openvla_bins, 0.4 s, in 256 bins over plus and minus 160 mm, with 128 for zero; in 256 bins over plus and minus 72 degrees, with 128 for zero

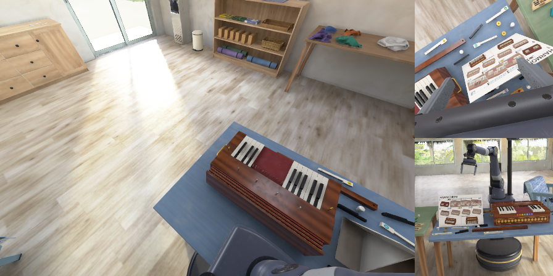R 698 144 252, 32 54 78, 59 53 -61, 110. Base. Camera 775, 0 -63 -78

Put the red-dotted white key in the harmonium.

140 134 130 131 132 134 255 128 128 128
